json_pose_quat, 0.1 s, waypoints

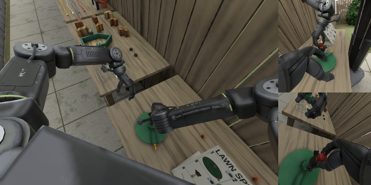R 385 38 188, -1 0 -100, 97 26 -1, 22, tips 15 20 104, 20 54 105, 6 55 105, -9 36 47, -18 35 43. L 420 209 225, -51 4 -86, 8 100 0, 53, tips 13 -6 105, 20 -72 105, 5 -72 105, -8 -34 55, -18 -33 50. Base. Camera 123 25 769, 52 18 -83, 33 -94 0
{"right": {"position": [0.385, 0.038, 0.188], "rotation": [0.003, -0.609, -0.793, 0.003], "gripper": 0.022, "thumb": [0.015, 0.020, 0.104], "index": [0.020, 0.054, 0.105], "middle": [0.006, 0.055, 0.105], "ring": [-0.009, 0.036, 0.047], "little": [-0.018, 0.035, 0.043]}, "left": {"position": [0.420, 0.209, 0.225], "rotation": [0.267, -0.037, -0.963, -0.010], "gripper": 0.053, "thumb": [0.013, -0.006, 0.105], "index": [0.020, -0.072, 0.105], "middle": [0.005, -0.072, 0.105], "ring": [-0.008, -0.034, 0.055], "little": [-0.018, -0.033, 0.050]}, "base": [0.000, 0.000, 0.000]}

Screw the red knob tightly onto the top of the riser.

{"right": {"position": [0.385, 0.037, 0.188], "rotation": [-0.002, -0.726, -0.688, -0.001], "gripper": 0.007, "thumb": [0.013, 0.021, 0.103], "index": [0.020, 0.053, 0.105], "middle": [0.006, 0.053, 0.105], "ring": [-0.008, 0.035, 0.048], "little": [-0.018, 0.034, 0.043]}, "left": {"rotation": [0.267, -0.035, -0.963, -0.007], "thumb": [0.014, -0.006, 0.105], "index": [0.020, -0.073, 0.105], "middle": [0.005, -0.072, 0.106], "little": [-0.017, -0.033, 0.050]}}
